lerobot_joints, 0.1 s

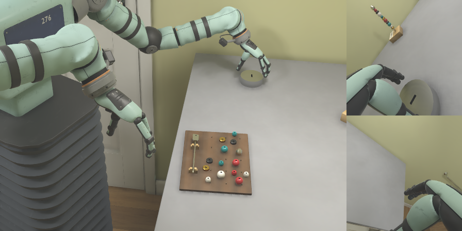R joints 100 66 -79 118 -135 90 -129, 483 -145 308, 0 0 -100, 100 0 0, 81, tips 13 -10 103, 18 89 104, 3 90 105. L joints 13 39 42 73 67 -89 -6, 403 641 45, 0 0 -100, -98 -17 0, 81, tips 13 10 103, 18 -89 104, 3 -89 105. Torso joints 316. Base. Camera 923 -671 875, -44 67 -60, 84 55 0
{"right_j1.pos": 100.4, "right_j2.pos": 66.5, "right_j3.pos": -79.3, "right_j4.pos": 117.7, "right_j5.pos": -135.1, "right_j6.pos": 90.0, "right_j7.pos": -129.0, "right_grip.pos": 100, "right_thumb_x.pos": 12.6, "right_thumb_y.pos": -10.3, "right_thumb_z.pos": 103.3, "right_index_x.pos": 17.8, "right_index_y.pos": 89.0, "right_index_z.pos": 104.3, "right_middle_x.pos": 3.4, "right_middle_y.pos": 89.6, "right_middle_z.pos": 105.3, "left_j1.pos": 12.8, "left_j2.pos": 38.6, "left_j3.pos": 42.3, "left_j4.pos": 72.8, "left_j5.pos": 67.0, "left_j6.pos": -88.8, "left_j7.pos": -5.6, "left_grip.pos": 100, "left_thumb_x.pos": 12.7, "left_thumb_y.pos": 10.3, "left_thumb_z.pos": 103.3, "left_index_x.pos": 17.8, "left_index_y.pos": -89.0, "left_index_z.pos": 104.3, "left_middle_x.pos": 3.4, "left_middle_y.pos": -89.5, "left_middle_z.pos": 105.3, "t1.pos": 316.3, "forward.pos": 0.0, "left.pos": 0.0, "turn_left.pos": 0.0}

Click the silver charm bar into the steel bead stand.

{"right_j1.pos": 100.4, "right_j2.pos": 66.5, "right_j3.pos": -79.3, "right_j4.pos": 117.7, "right_j5.pos": -135.1, "right_j6.pos": 90.0, "right_j7.pos": -129.0, "right_grip.pos": 100, "right_thumb_x.pos": 12.6, "right_thumb_y.pos": -10.3, "right_thumb_z.pos": 103.3, "right_index_x.pos": 17.8, "right_index_y.pos": 89.0, "right_index_z.pos": 104.3, "right_middle_x.pos": 3.4, "right_middle_y.pos": 89.6, "right_middle_z.pos": 105.3, "left_j1.pos": 12.8, "left_j2.pos": 37.9, "left_j3.pos": 42.0, "left_j4.pos": 70.7, "left_j5.pos": 65.7, "left_j6.pos": -85.6, "left_j7.pos": -8.3, "left_grip.pos": 100, "left_thumb_x.pos": 12.7, "left_thumb_y.pos": 10.3, "left_thumb_z.pos": 103.3, "left_index_x.pos": 17.8, "left_index_y.pos": -89.0, "left_index_z.pos": 104.3, "left_middle_x.pos": 3.4, "left_middle_y.pos": -89.5, "left_middle_z.pos": 105.3, "t1.pos": 316.3, "forward.pos": 0.0, "left.pos": 0.0, "turn_left.pos": 0.0}
